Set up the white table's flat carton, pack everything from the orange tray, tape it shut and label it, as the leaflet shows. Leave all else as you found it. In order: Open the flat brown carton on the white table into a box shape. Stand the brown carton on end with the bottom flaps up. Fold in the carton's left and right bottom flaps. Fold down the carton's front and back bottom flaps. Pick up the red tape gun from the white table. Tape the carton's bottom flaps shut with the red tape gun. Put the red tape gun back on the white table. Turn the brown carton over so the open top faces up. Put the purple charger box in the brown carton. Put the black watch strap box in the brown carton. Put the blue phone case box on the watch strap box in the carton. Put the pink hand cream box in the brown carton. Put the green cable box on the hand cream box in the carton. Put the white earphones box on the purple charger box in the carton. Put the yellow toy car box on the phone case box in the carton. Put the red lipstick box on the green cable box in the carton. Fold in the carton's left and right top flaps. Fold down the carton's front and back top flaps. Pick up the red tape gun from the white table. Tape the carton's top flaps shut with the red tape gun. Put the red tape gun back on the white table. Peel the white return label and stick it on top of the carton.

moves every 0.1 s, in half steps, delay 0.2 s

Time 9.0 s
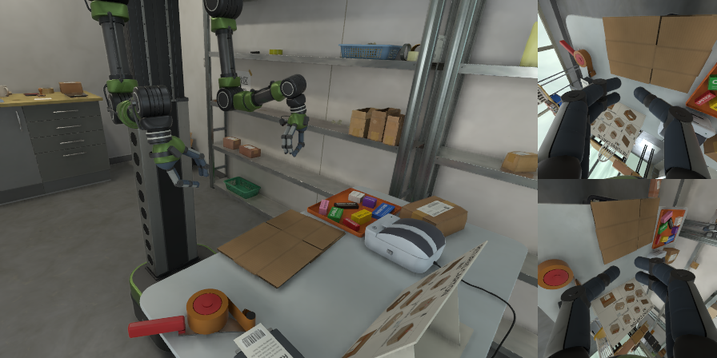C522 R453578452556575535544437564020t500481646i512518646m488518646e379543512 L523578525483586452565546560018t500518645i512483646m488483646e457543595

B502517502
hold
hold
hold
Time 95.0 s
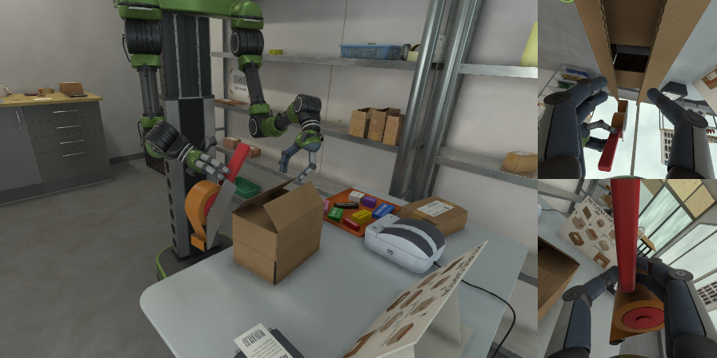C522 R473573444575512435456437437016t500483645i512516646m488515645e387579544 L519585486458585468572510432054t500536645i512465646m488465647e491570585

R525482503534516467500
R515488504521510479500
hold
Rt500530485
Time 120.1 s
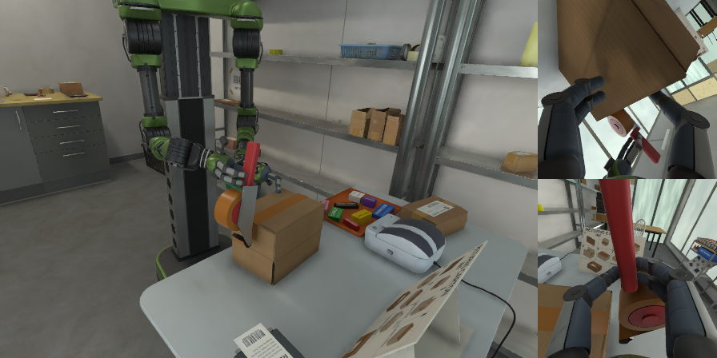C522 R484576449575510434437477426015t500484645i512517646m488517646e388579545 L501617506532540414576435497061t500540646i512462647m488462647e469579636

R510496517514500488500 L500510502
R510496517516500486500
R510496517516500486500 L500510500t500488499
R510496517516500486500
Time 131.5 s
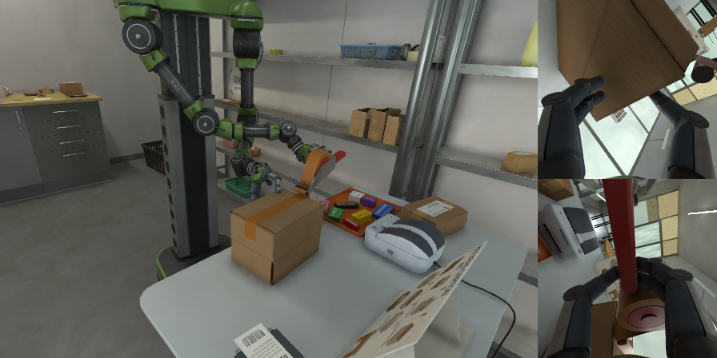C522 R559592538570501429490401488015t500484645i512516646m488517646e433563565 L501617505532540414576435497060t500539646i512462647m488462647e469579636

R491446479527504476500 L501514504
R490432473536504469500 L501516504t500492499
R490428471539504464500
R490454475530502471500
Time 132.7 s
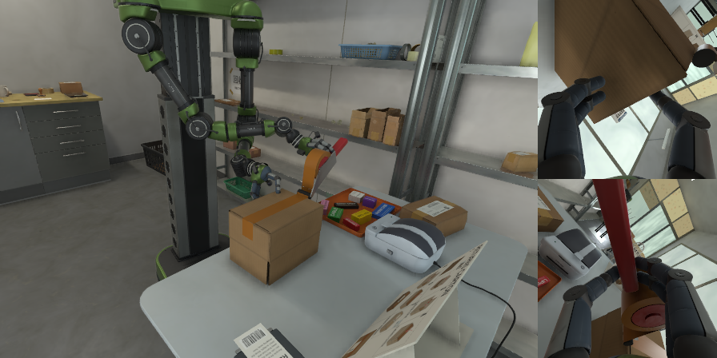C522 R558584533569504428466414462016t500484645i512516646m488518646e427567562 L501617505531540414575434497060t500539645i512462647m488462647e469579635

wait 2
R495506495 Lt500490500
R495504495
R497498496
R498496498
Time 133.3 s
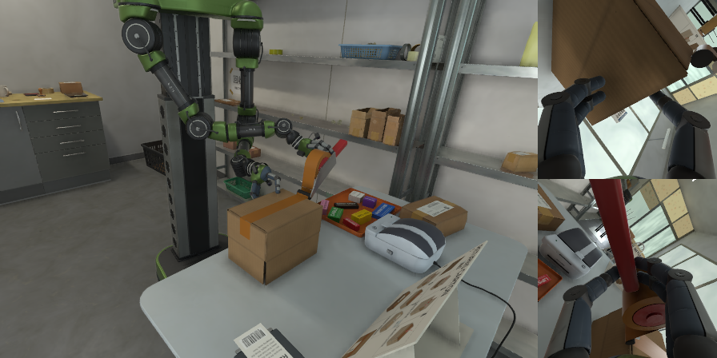C522 R558585533569504428466414462016t500484645i512516646m488518646e427567562 L501617505531540414575434497060t500539645i512462647m488462647e469579635

hold
hold
R500500502
R500506500
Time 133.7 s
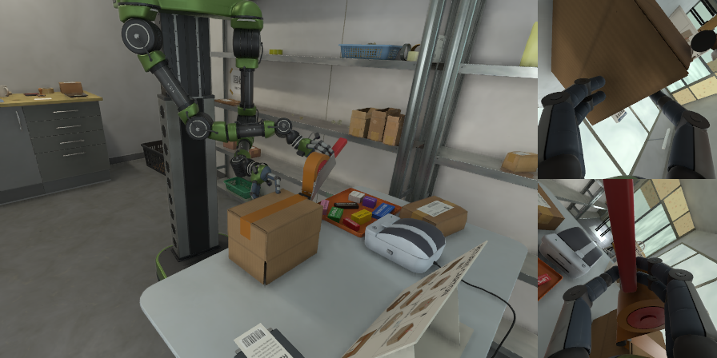C522 R558585533569505428466414461015t500484645i512517646m488516646e427567562 L501617505532540414575434497061t500540646i512462647m488462647e469579636

R498510498
R498510498
R498508498 Lt500489499
hold
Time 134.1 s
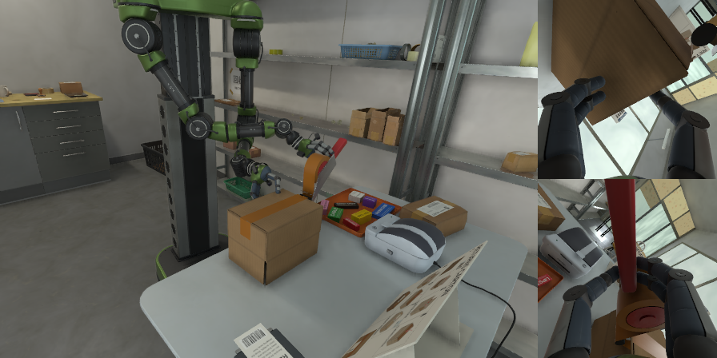C522 R558586533569505428466414461015t500484645i512517646m488516646e427567562 L501617505532540414575434497061t500540646i512462647m488462647e469579636

Rm500477489
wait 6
R499498496498502502500
R501498490496506503500 Lt500488499
R501498480496510503500 Lt500488498
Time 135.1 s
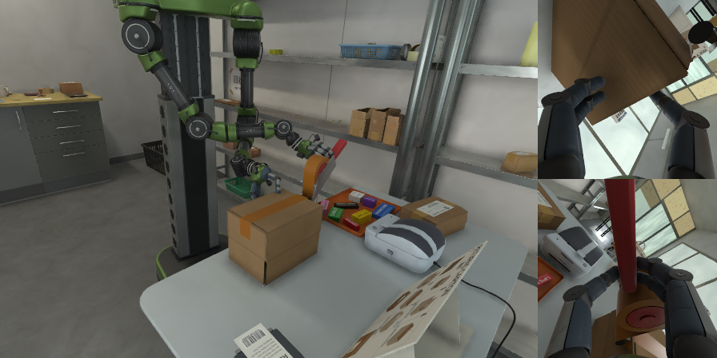C522 R558587533569505428466414461015t500484645i512517646m488516646e427567562 L501617505532540414575434497061t500540646i512462647m488462647e469579636

R500498474494512503500 L503518504
R500500474493512505500
R501498478491510509500
R500498484488506514500
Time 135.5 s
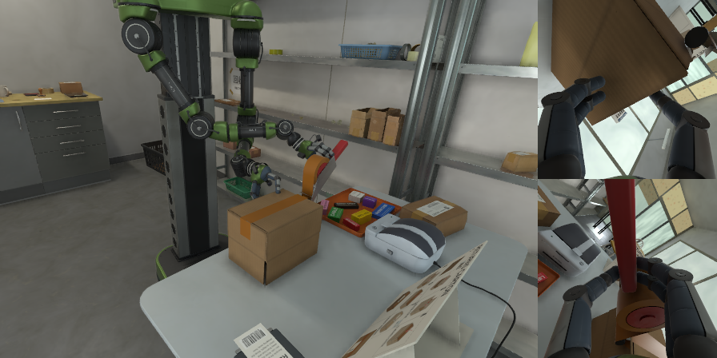C522 R558587530565505425465413464015t500484645i512517646m488516646e429566561 L501617505532540414575434497060t500539645i512462647m488462647e469579635

R499500490484504516500i500474487
R497500494480502519500
R497500496481500521500
R495500497481500521500 Lt500488499
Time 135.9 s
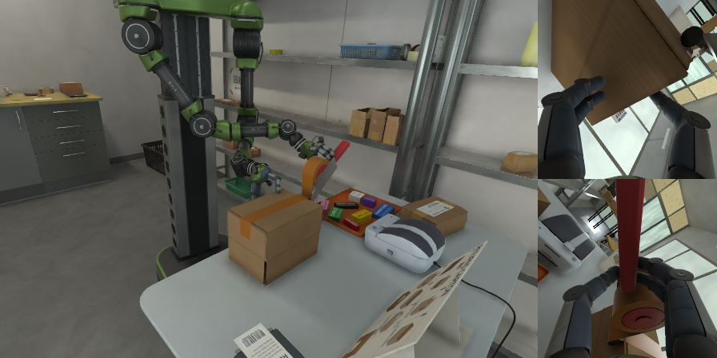C522 R558587528563504422468411469015t500484645i512518647m488515645e431564561 L501617505532540414575434497060t500539645i512462647m488462647e469579635

R495500497482500519500i500471486m500479490
R495502497486500514500
hold
Rm500481491 Lt500488500
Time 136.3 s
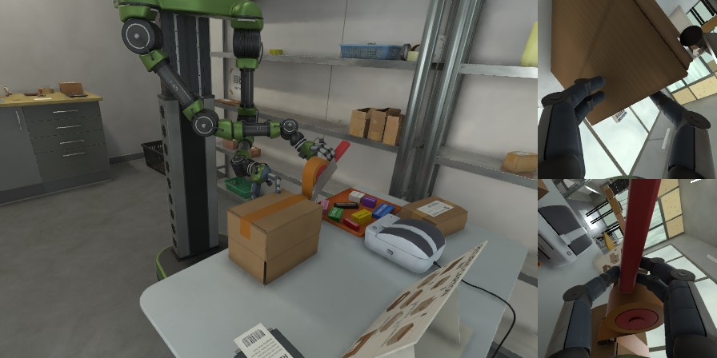C522 R558587528562503422475406476016t500484645i512519647m488514645e433563562 L501617505532540414575434497060t500539645i512462647m488462647e469579635

hold
hold
R493502495 L503518504505500505500
R493506495 L503516504505504505500
R493512495 L502514502505508505500
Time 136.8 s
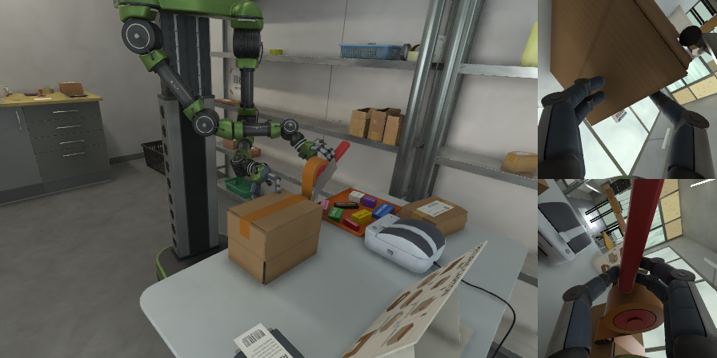C522 R558587528562503422477405478016t500483645i512519647m488514645e434563562 L501617505532540414575434497060t500539646i512462647m488462647e469579635

R491516495 L502512502503512506500t500488499
R489514491 L502512502503512506500
R486508490498500502500 L502512502503512506500
R479492483505500495500
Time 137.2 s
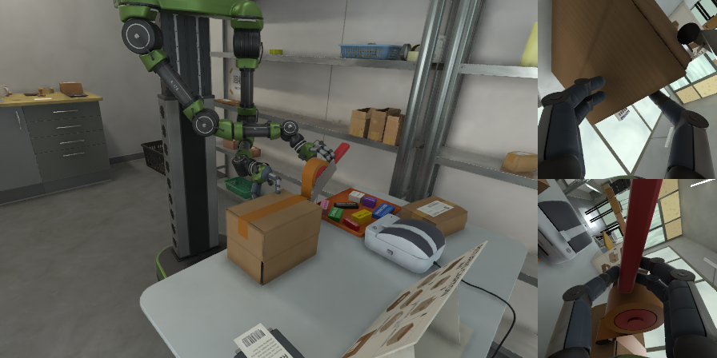C522 R558589528562503422477405479016t500484645i512519647m488514645e433563562 L501617505527540413575434493060t500538646i512462647m488462647e469579636

R475478477512500488500 Lt500490499
R470468472516500484500 Lt500491499
R467464468518500481500
R465464467519500479500
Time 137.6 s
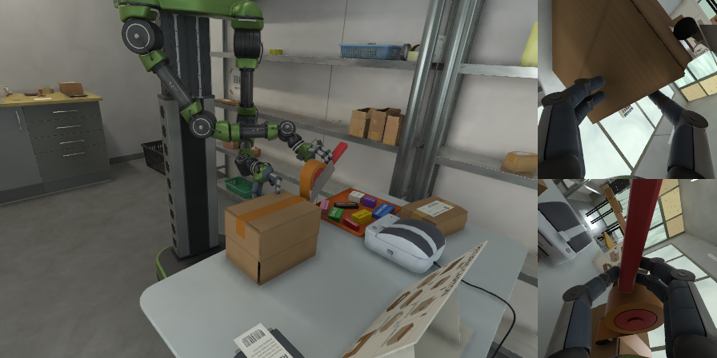C522 R555587525563504422471408472016t500484645i512519647m488514645e429566561 L501617505523540411575434490059t500538646i512462647m488462647e468579638

R463466465519500479500i500470485m500482492 Lt500492499
R463468467519500479500
R465470467519500479500
R470476474516500484500 Lt500492499
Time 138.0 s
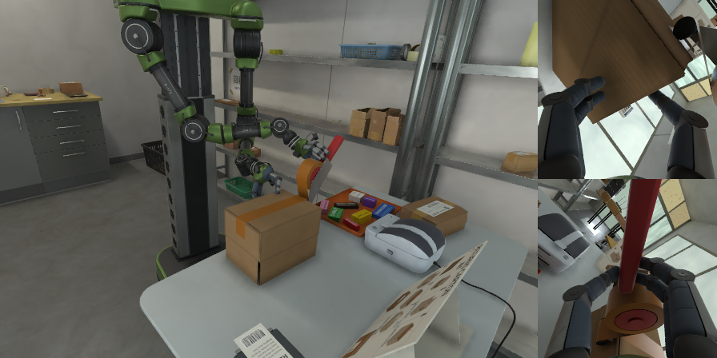C522 R551582521563505423461416463016t500484645i512519647m488514645e424569559 L501617505523540411575434490059t500538646i512462647m488462647e468579638

R477482479510500488500
R484490488 Lt500493499
hold
hold
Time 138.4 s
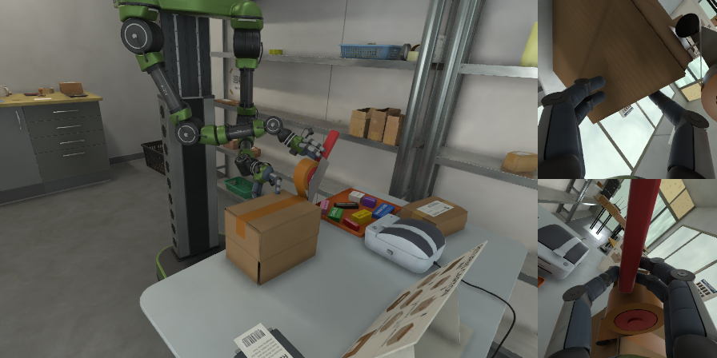C522 R547579517564506423453424455016t500483645i512519647m488514645e418572557 L501617505523540411575435490059t500538645i512462647m488462647e468579638

hold
Lt500493499
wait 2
R503498504 L503508504
R510496511498500502500 L501502504
R524492525502500500500 L501492504503500504500t500493500
R536484537503500495500 L501482504t500494500
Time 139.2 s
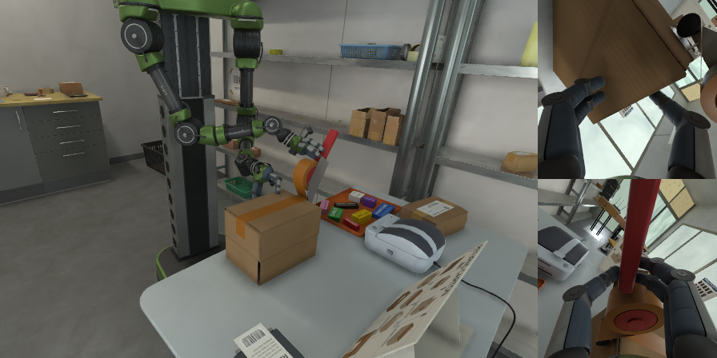C522 R547579517564506423452425454016t500483645i512519647m488514645e417572557 L501617505523540411575435490060t500539645i512462647m488462647e468579638

R538464541505498495500 L501476506
R532442538503498495500 L497474508t500497500
R520416525 L496476513t500502501
R510398517 L492480513t500505501
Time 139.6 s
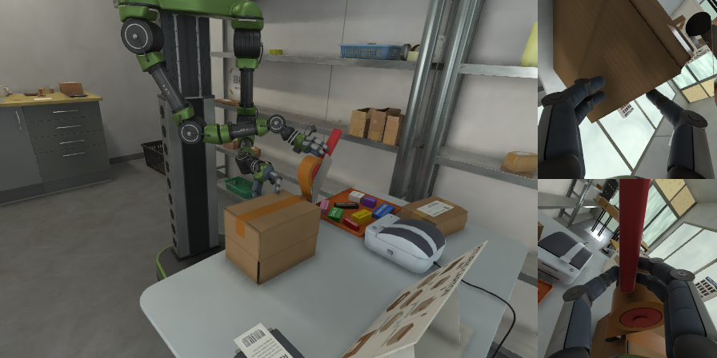C522 R552576522564507423450428452016t500484645i512518646m488515645e423570558 L501615505523542412576436489054t500533645i512462647m488462647e468579639

R506388511 L492484515t500505501
R505388507 L492486517t500504500
R503404506 L494484531
R503424506 L495480549
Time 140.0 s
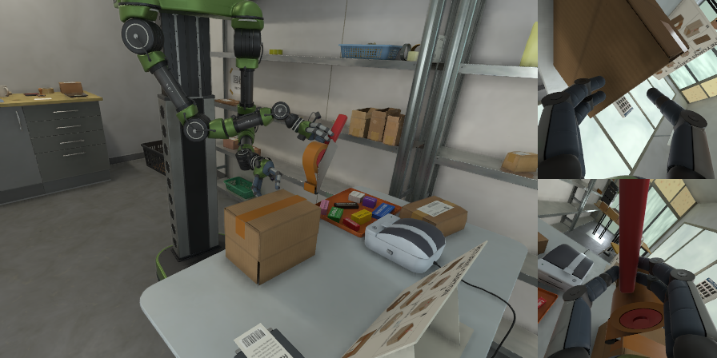C522 R555561525564507424450429451016t500484645i512518646m488515645e427567559 L501612507522542412576436489059t500538646i512462647m488462647e468578642

R501454504 L498476569
L499472581
L500476573
L500482555
